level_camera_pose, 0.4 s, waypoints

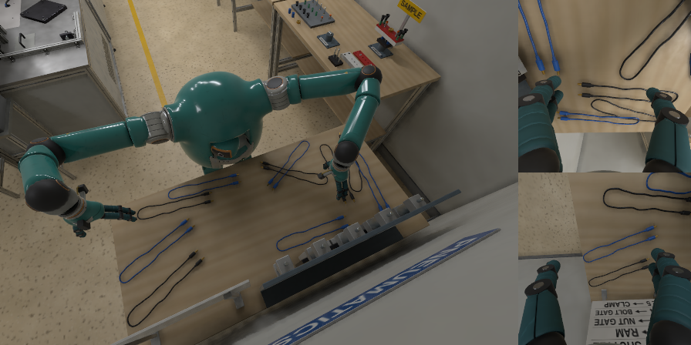R -453 719 195, 0 100 0, 92 0 40, 126, tips 0 -75 146, 12 74 147, -12 74 147. L 317 848 412, 13 99 4, -32 0 95, 123, tips 0 71 145, 12 -69 147, -12 -70 147. Base. Camera 974, 2 88 47, 100 -2 0
R387680299500600500592500540126t500500500i500500500m500500500 L579712353513599504468500595123t500500500i500500500m500500500 B500500500

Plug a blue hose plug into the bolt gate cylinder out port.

L587721335513599505468500595091t500486500i500519500m500519500
